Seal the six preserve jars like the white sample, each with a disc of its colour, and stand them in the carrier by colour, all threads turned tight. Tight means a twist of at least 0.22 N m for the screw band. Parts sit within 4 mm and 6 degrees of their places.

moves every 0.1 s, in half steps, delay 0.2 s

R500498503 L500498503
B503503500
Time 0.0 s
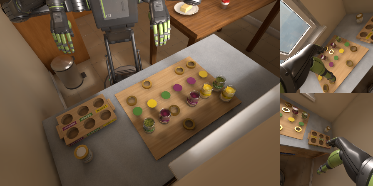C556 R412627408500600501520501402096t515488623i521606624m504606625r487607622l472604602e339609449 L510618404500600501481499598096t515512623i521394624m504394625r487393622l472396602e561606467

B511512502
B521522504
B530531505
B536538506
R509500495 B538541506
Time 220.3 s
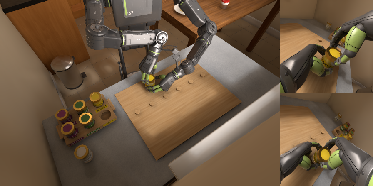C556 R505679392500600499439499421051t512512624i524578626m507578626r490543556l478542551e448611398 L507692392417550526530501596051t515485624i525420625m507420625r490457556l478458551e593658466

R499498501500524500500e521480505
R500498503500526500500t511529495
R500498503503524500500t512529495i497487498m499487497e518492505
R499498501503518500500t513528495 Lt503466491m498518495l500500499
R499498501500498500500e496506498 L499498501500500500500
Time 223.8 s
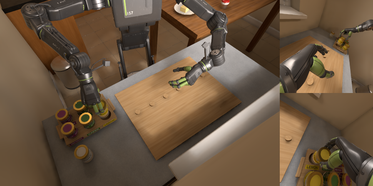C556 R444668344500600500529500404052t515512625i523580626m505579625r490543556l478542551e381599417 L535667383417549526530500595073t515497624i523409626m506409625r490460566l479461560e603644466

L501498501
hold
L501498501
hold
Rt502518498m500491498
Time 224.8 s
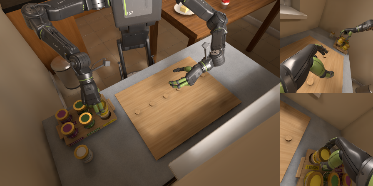C556 R444669344500600500529500404052t514512624i524580626m506579626r490543556l478542551e381599417 L535667383417549526530500595073t515497624i523409626m506409625r490460566l479461560e603644466

R501524504t503518498i498490499
R500526503
R500524500
R500518503
R500512503t501513499i499493499m500494498
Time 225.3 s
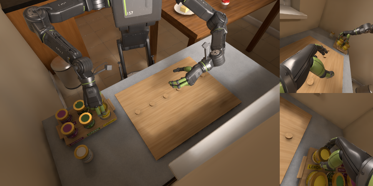C556 R445677344500600501529500404052t515512625i524580626m506579626r490543556l478542551e382602416 L535667383417549526530500595073t515497624i523409626m506409625r490460566l479461560e603644466

R501506504t500505500i500498500m500498500
R501502504t500499500i500501500m500501500
R501498501t500497500i500503500m500503500
Rt500496500i500505500m500505500
Rt500493500i500508500m500510500r500498504l501498503
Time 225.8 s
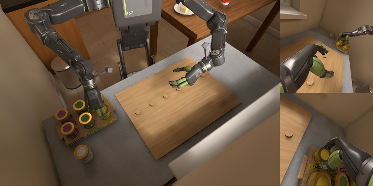C556 R445679345500600500529500404057t515509625i524581626m506580626r490543556l478542551e382603415 L535667383417549526530500595073t515497624i523409626m506409625r490460566l479461560e603644466

R500496503t500495500i500506500m500507500l500499503
R500486503t500499499r500498506l501498505
R498470504t500502500r500500504l500499503
R498444513r500500504e491476511
R497422520m500500499l500500502e487466518
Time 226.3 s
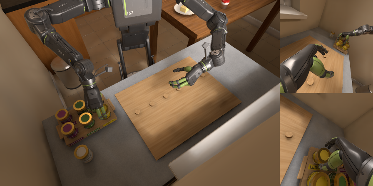C556 R445676344500600500529500404069t515505624i524589626m506589626r490541562l478540556e382602416 L535667383417549526530500595073t515497624i523409626m506409625r490460566l479461560e603644466

R494412528r500500502
R493418534r500500502
R495440527l501500502
R497464517500498500500r500499501
R500484508
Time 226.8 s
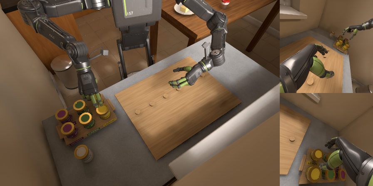C556 R443656351500600500529500404068t515505625i524589626m506589625r490541565l478540558e376596423 L535667383417549526530500595073t515497624i523409626m506409625r490460566l479461560e603645466

hold
hold
hold
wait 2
R501496504
R503496503
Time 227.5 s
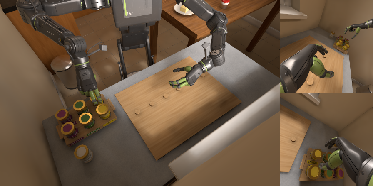C556 R443654352500600500530500404068t515505625i524589626m506589625r490540566l479540559e376595423 L535667383417549526530500595073t515497624i523409626m506409625r490460566l479461560e603645466

hold
hold
hold
hold
hold
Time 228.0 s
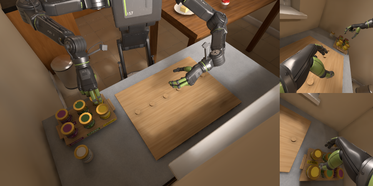C556 R443654352500600500530500404068t515505625i524589626m506589625r490540566l479540559e376595423 L535667383417549526530500595073t515497624i523409626m506409625r490460566l479461560e603645466

hold
hold
hold
hold
hold
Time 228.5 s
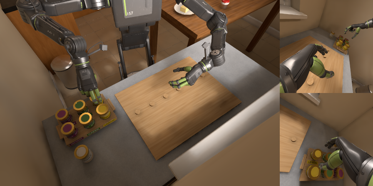C556 R443654352500600500530500404068t515505625i524589626m506589625r490540566l479540559e376595423 L535667383417549526530500595073t515497624i523409626m506409625r490460566l479461560e603645466

done
